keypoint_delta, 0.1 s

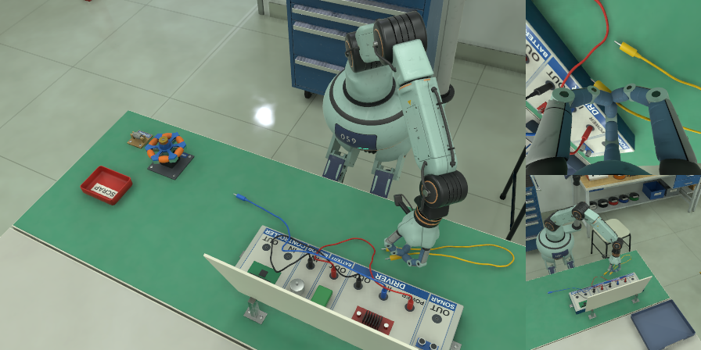R 243 1125 692, -23 97 -4, 97 23 -8, 1, tips 0 -9 129, 8 0 133, -8 1 133. Base. Camera 1191, -7 75 66, 100 9 0

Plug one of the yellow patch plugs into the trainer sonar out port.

R482468503530508482556500470t500513490i473488473m525489474 B500500500
